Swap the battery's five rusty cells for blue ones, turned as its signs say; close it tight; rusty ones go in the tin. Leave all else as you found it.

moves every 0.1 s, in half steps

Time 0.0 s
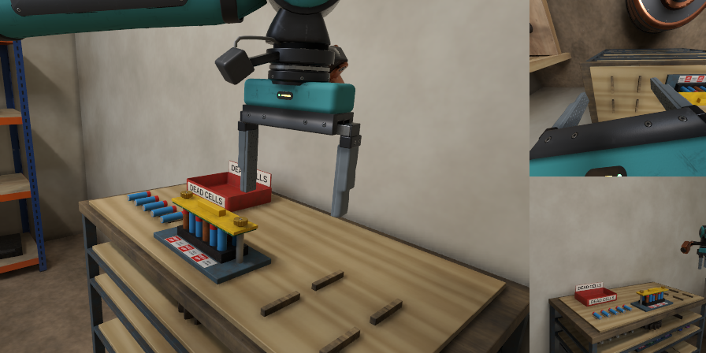C515 R512538349500600500420500560110

R496498499
B500497502
B499489508
R498498499 B497478517
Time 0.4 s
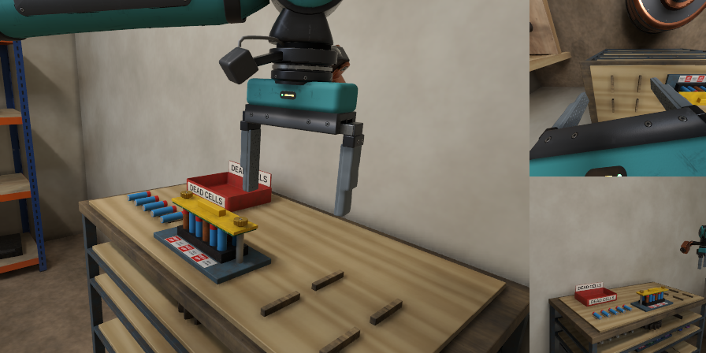C515 R513538349500600500419500558110

R501498498 B495466526
B495456533
B495448539
B494441545
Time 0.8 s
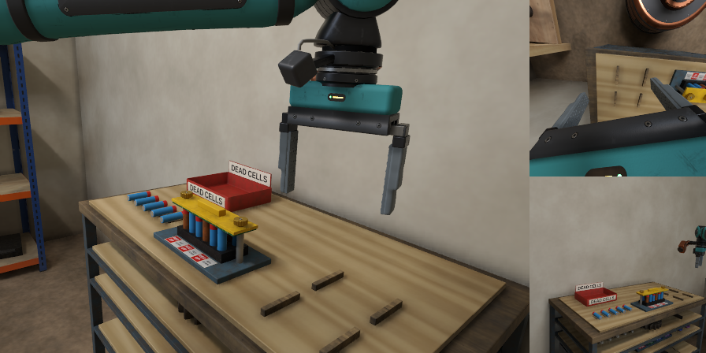C515 R527538351500600500413500550110

B493435549
B493431552
B494430553
B494431552
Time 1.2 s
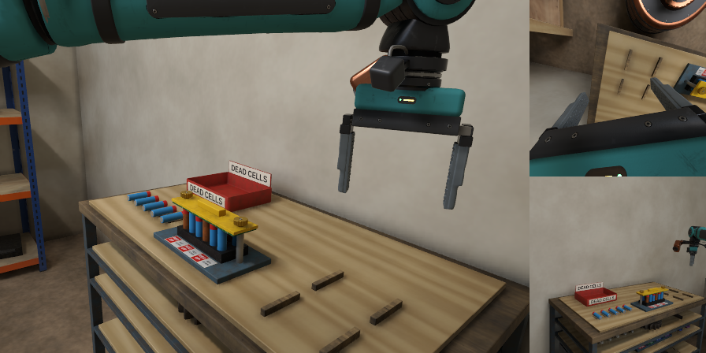C515 R546538357500600500407500537110

B494433550
B494437547
B494444543
B495452537
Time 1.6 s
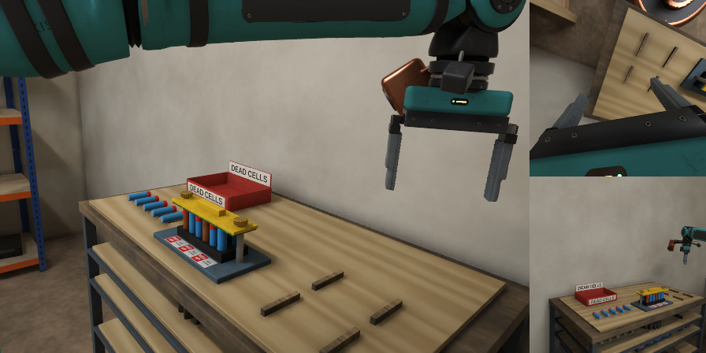C515 R562538364500600500403500524110

B496461530
B497472522
B497483513
hold
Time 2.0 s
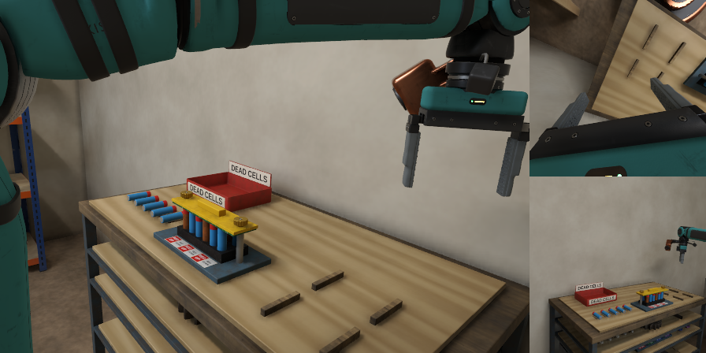C515 R568538368500600500402500519110

hold
hold
hold
hold
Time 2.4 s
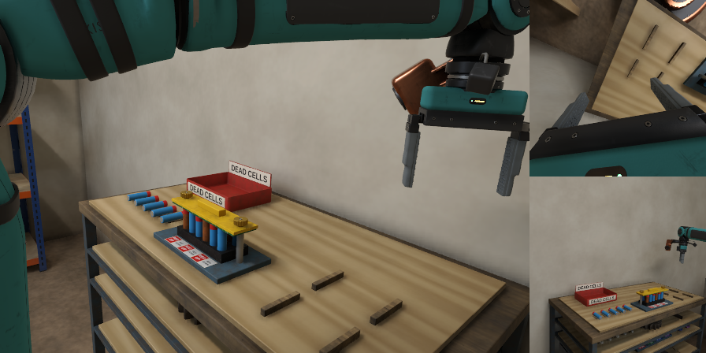C515 R568538368500600500402500519110

hold
hold
R486498506500514500500
R472498515500534500500
R449498528500562500500
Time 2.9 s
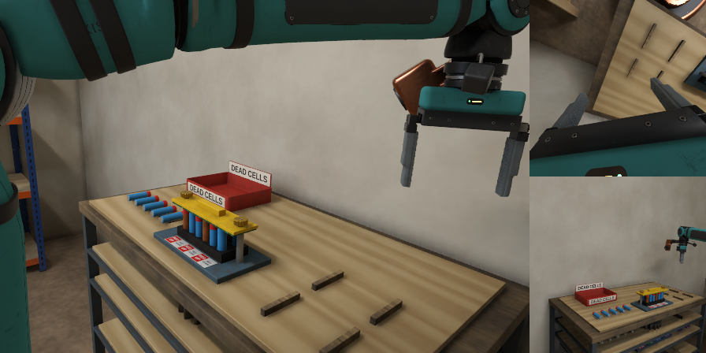C515 R567538369500600500403500524110

R429496541500588500500
R413496551500608500500
R403498556501620498500
R400500559501626498500
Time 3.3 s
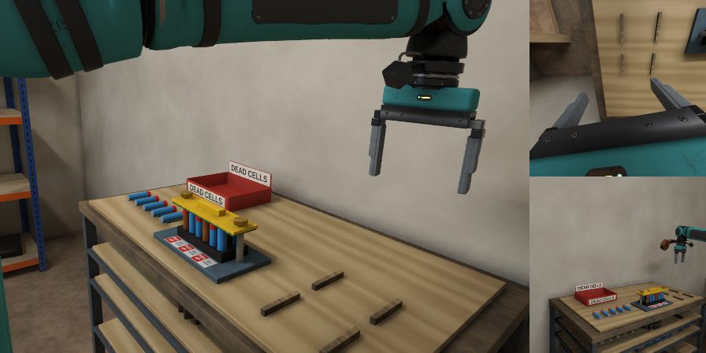C515 R556538376499600499427500568110

R398506559503628499500
R400514561502630501500
R398524559502630501500
R398532561500630500500
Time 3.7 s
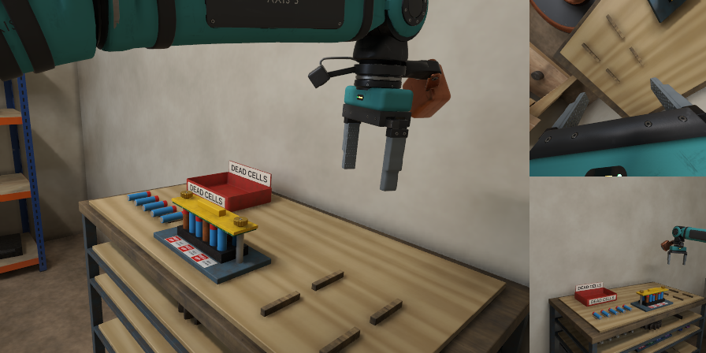C515 R541540385500600500486500599110

R398538559500630500500
R398542561500630500500
R400544561502630501500
R400546561502628501500
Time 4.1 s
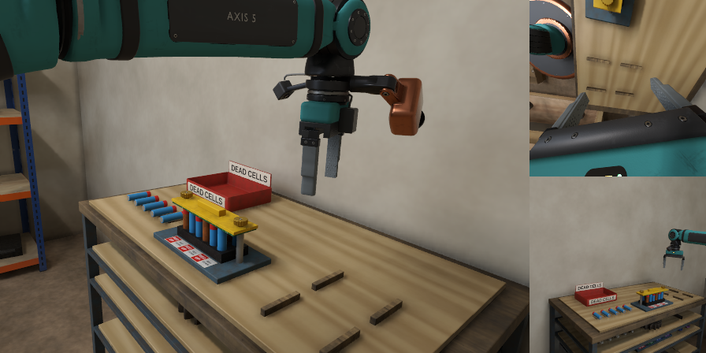C515 R526546395500600500551500586110

R400546559502628501500
R401544557500628500500
R403542558500626500500
R403542558499624502500
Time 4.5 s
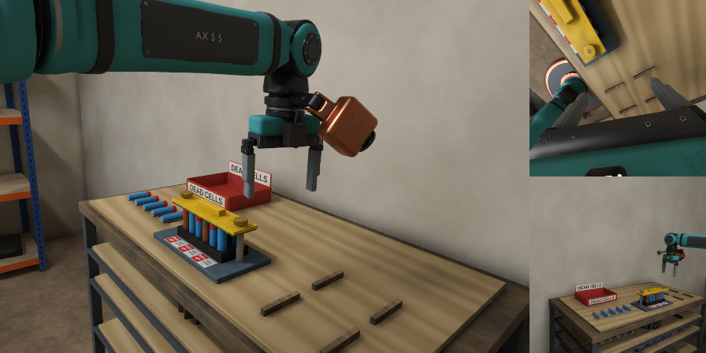C515 R511553404501600500594499535110

R408540555501620503460
R421534547501602503460
R439526536502580501460
R459516523501550503463
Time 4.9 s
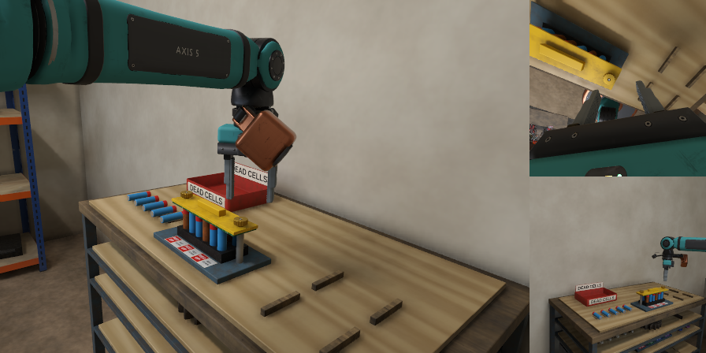C515 R498559412501600500598499479055

R477508512502528501500
hold
hold
hold
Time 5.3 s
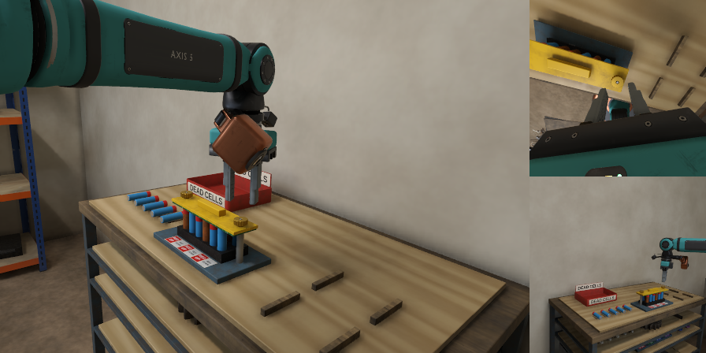C515 R495560413501600500594499467037

hold
R499520497499500502500
R499542497
R499562497
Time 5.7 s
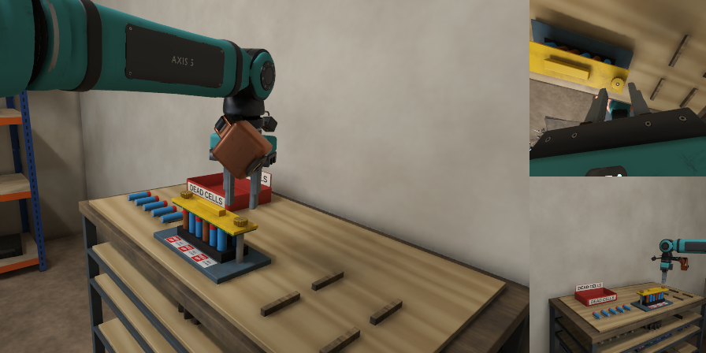C515 R495564413500600500594500467037

R499566497
R499548497
R499528497
hold
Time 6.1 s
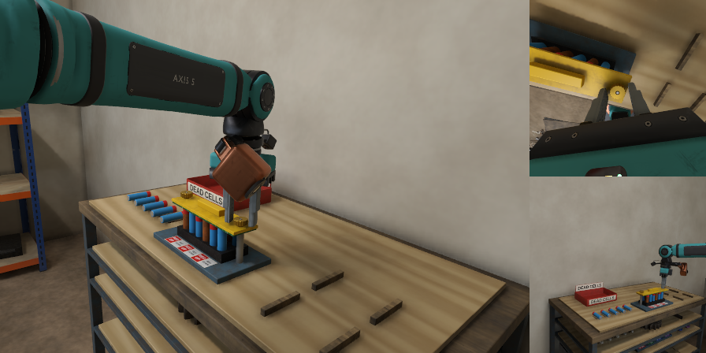C515 R495571413500600500594500467037

hold
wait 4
R499496497
hold
hold
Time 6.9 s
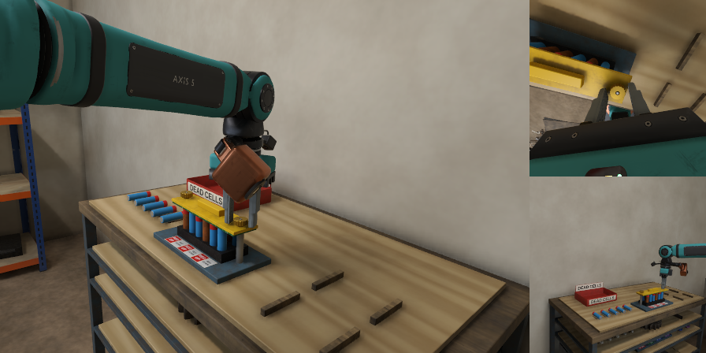C515 R495571413500600500594500467037

R499498497500486500480
R499498497500468500500
R499498497500430500500
R499498497500394500500
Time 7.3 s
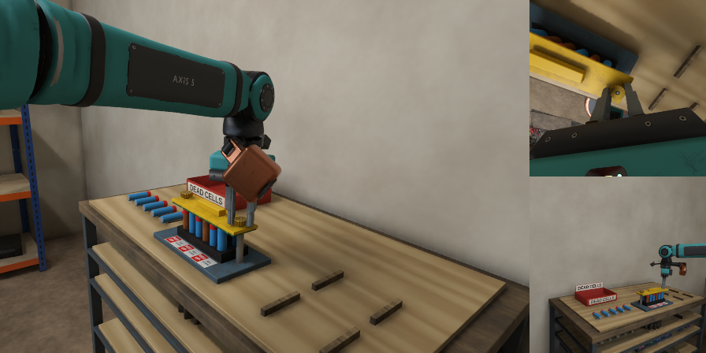C515 R495571413500600500599500486025

R499498497500368500500
R499498497500354500500
R499498497500348500500
R499498497500348500500
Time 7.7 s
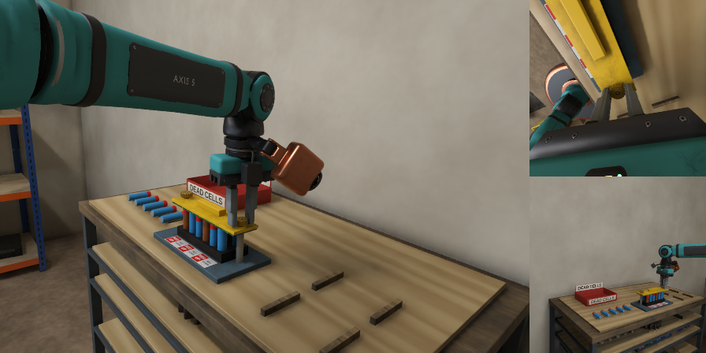C515 R495571413500600500581500558025

R497498497500346500500
R497498497500346500500
R497498497500346500500
R497498497500346500500
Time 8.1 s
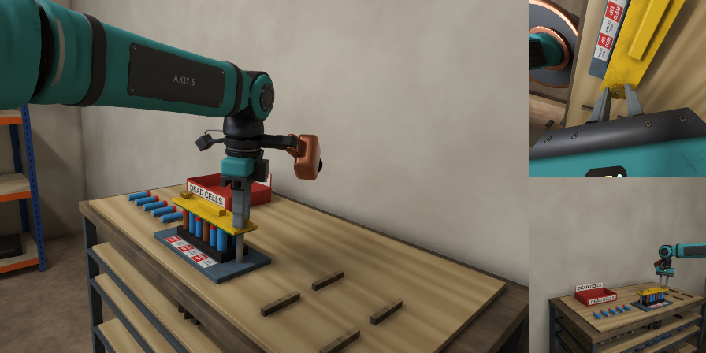C515 R495571413500600500514500599025

R497498497500346500500
R497498497500346500500
R497498497500346500500
R499498497499348502500
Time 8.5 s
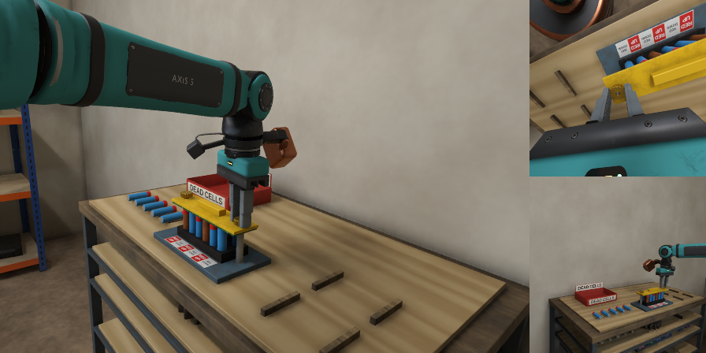C515 R495571413501600500438501579024

R499498497499348502490
R499498497499348502500
R499498497499346502500
R499498497499346502500
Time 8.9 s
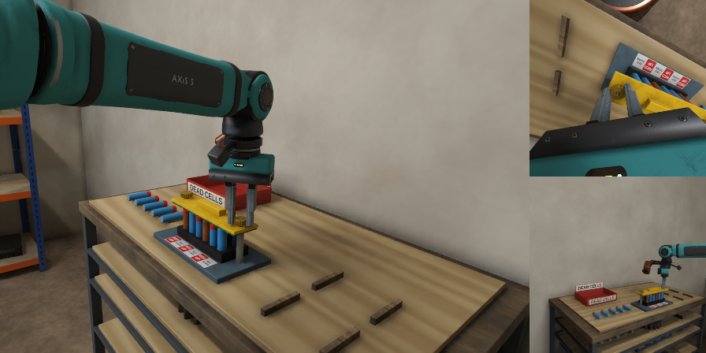C515 R495571413501600500401501510024

R499498497499346502500
R499498497499346502500
R499498497499346502500
R497498497499346502500
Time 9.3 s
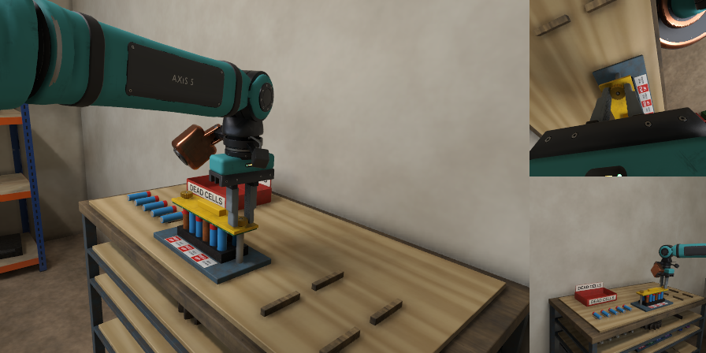C515 R495571413500600500424501435024

R497498497499346502500
R497498497498346499500
R497498497498346499500
R497498497498348499500
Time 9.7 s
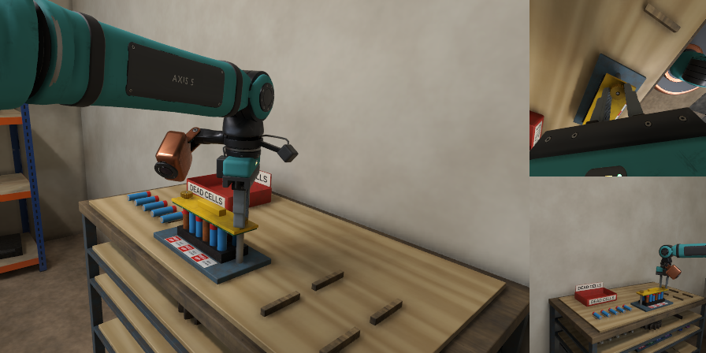C515 R495571413500600501495501400024

R497498497498348499500
R497498497498346499500
R497498497498366499500
R497498497498408499500
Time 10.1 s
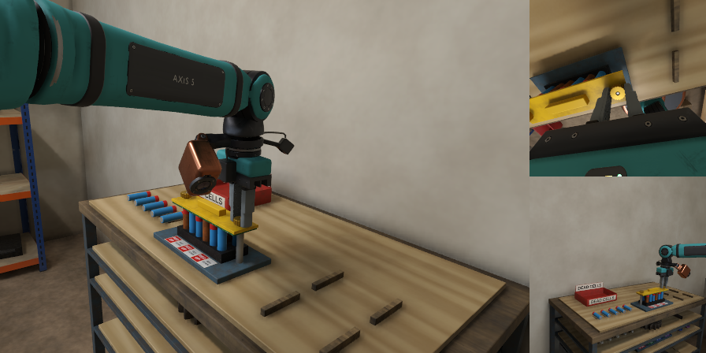C515 R495571413500600501566501425024

hold
hold
hold
hold
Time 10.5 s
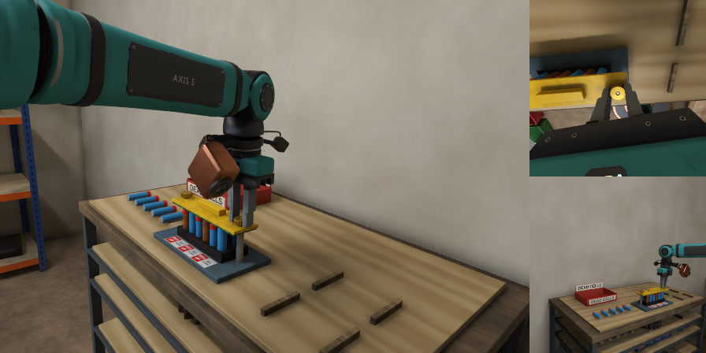C515 R495571413500600500576500434024

hold
R499498497500500500500
hold
hold
hold
R499498497500500500500
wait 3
R499498497498542499511
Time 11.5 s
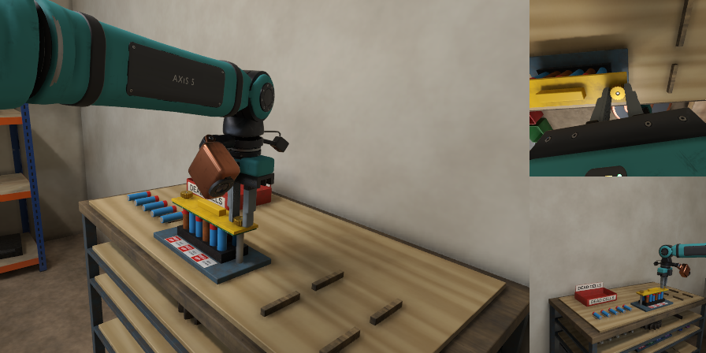C515 R495571413500600500576500435024

R497498497498582499500
R497498495500618500500
R497498497500638500500
R497498497500648500500
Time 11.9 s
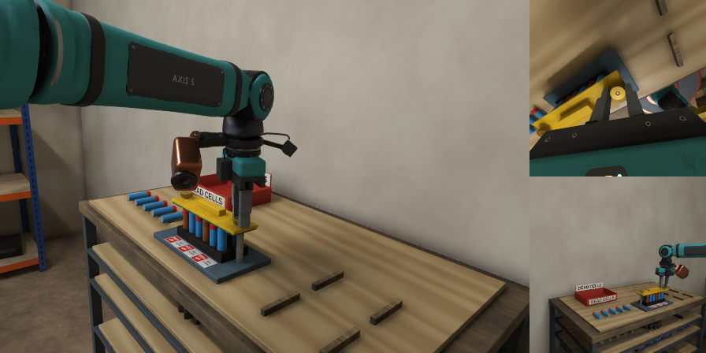C515 R495571413500600500527500404035

R497498497500652500500
R499498497500654500500
R501498498500654500500
R501498498502654501500
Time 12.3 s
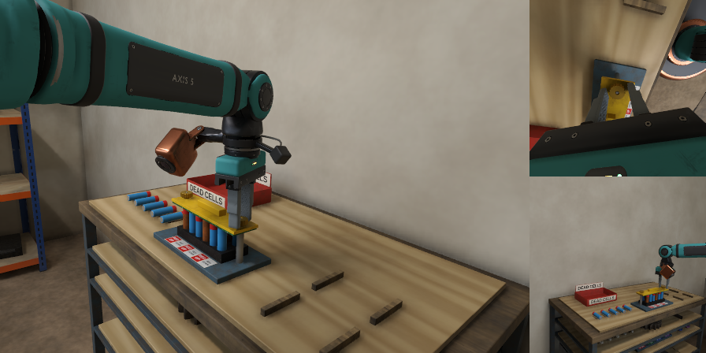C515 R495571413500600499449499414035

R501498498502654501500
R499498497502654501500
R499498497500654500500
R499498497500654500500
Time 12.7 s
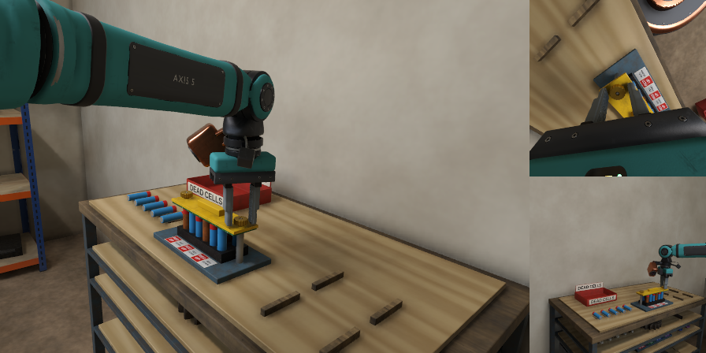C515 R495571413500600499402499478035

R499498497501654498500
R499498497501656498500
R499498497501656498500
R498498499501654498500
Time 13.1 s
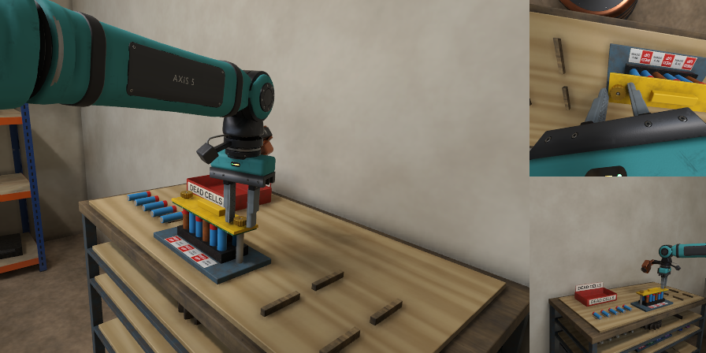C515 R495571413500600500417500556035

R498498499501654498500
R498498499501654498500
R499498497500654500500
R501498498500654500500
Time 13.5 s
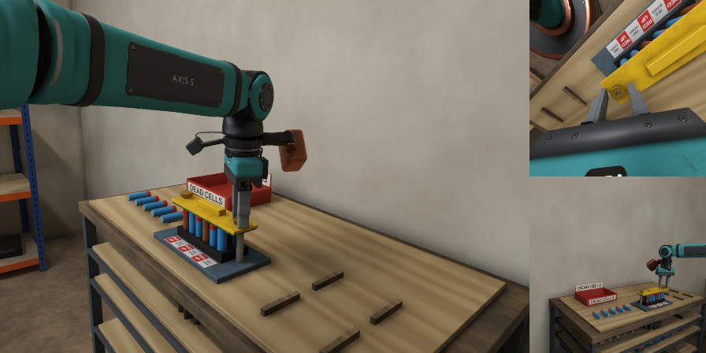C515 R495571413500600500484500599035

R501498498500654500500
R501498498500654500500
R499498497498654499500
R499498497498654499500
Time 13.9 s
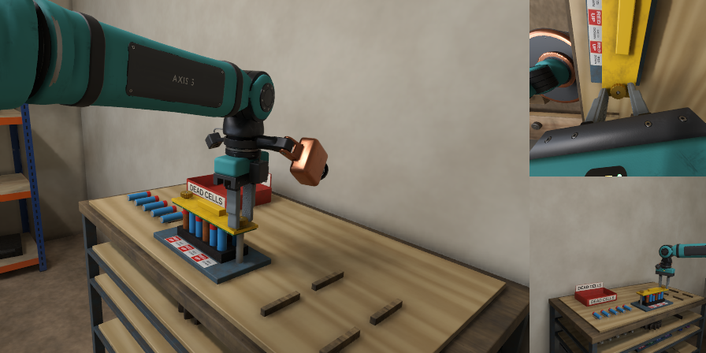C515 R495571413500600500560500580035

R498498499498654499500
R498498499500622500485
R498498499500538500500
R499498497500452500500
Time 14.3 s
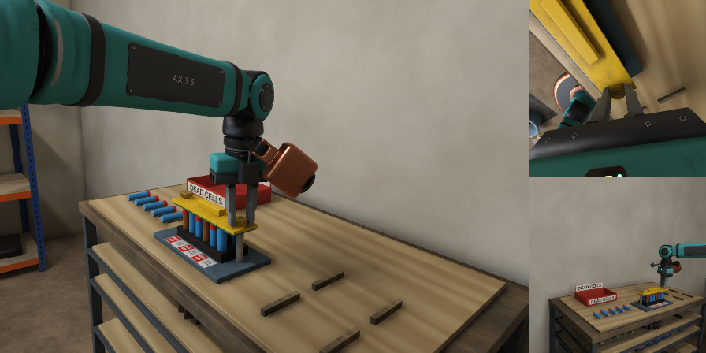C515 R495571413500600500593500538024

R499498497500388500500
R499498497500360500500
R499498497500348500494
R499498497500344500500
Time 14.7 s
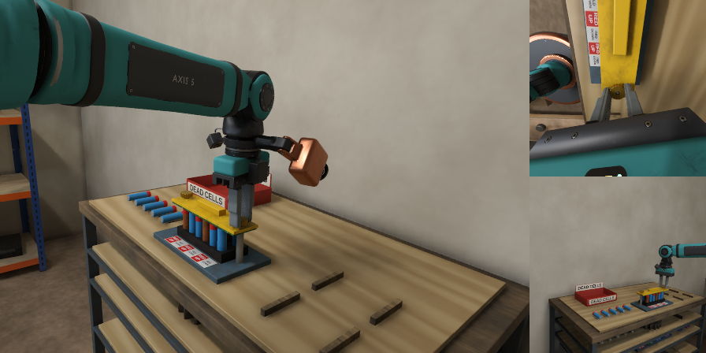C515 R495571413500600500547500588024

R499498497500344500500
R499498497500344500500
R499498497500346500500
R499498497500346500500
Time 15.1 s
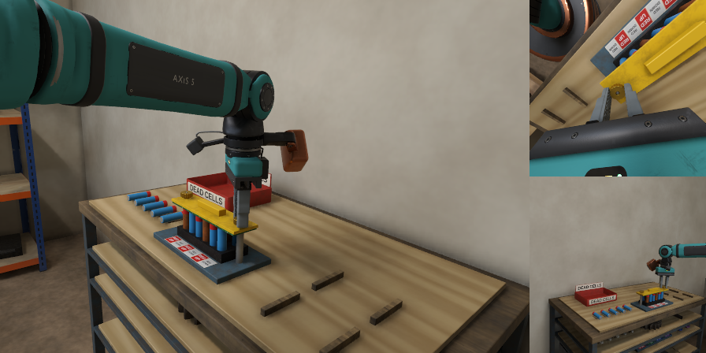C515 R495571413500600500467500594024

R499498497500346500500
R499498497500346500500
R499498497500346500500
R499498497500346500500
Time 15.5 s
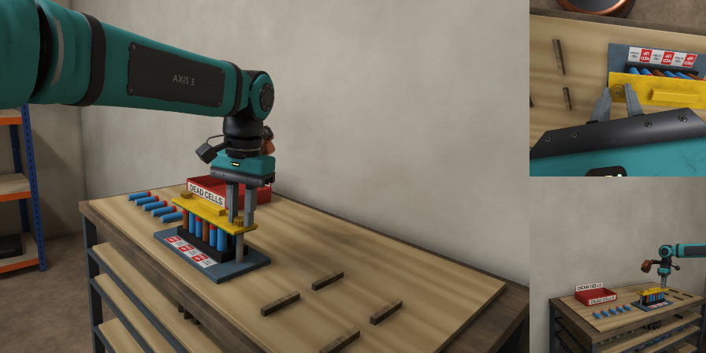C515 R495571413500600500409500541024

R499498497500344500500
R499498497500344500500
R499498497500344500500
R499498497500346500500
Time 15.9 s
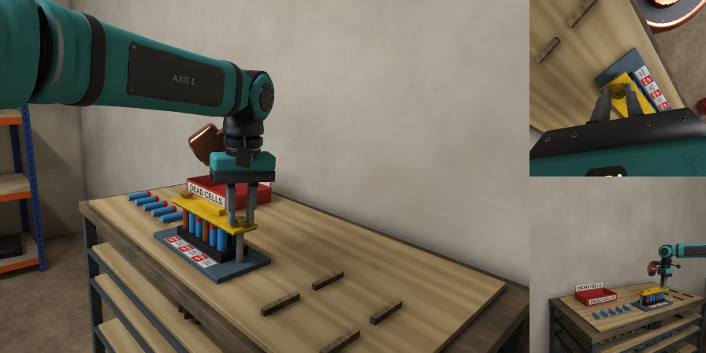C515 R495571413500600500408500461024

R499498497500346500500
R499498497500346500500
R499498497500346500500
R499498497500346500500
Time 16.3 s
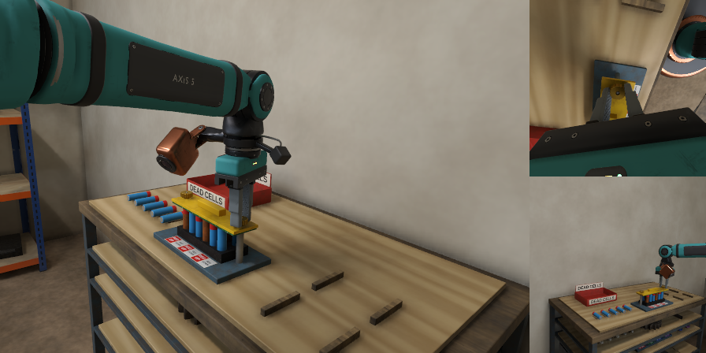C515 R495571413500600500464500407024

R499498497500346500500
R499498497500346500500
R499498497500346500500
R499498497500350500500
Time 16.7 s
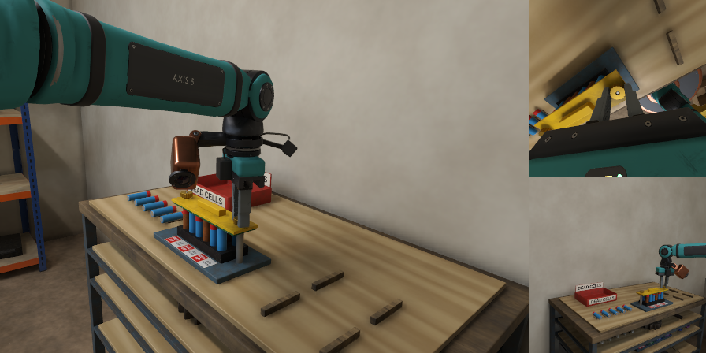C515 R495571413500600500543500410024

R499498497500386500500
R499498497500430500500
hold
hold
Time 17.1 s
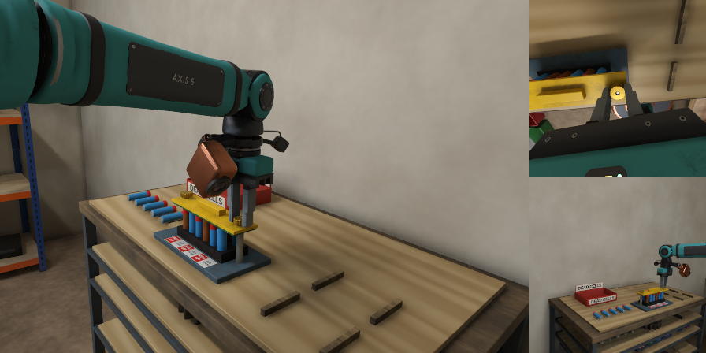C515 R495571413500600500575500434024

hold
hold
R499498497500544500511
R499498497500590500500
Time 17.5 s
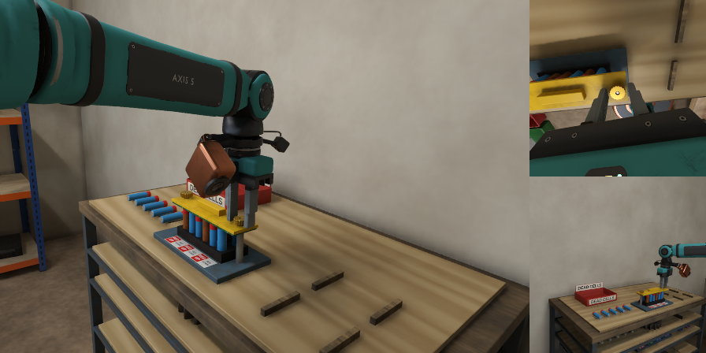C515 R495571413500600500569500428035

R499498497500630500500
R499498497500646500500
R499498497500652500500
R499498497502654501500
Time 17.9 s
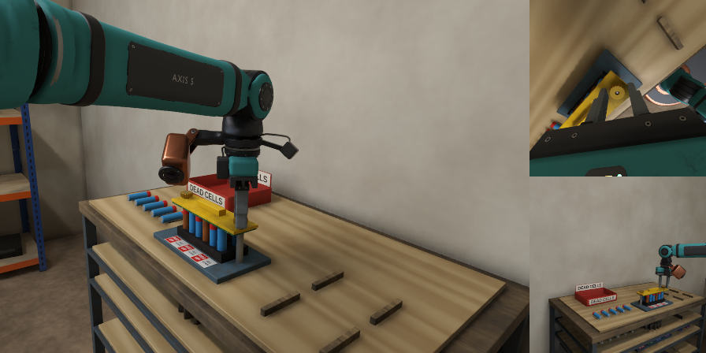C515 R495571413500600499501499400035

R501498498502654501500
R501498498502654501500
R501498498500654500500
R498498499500654500500
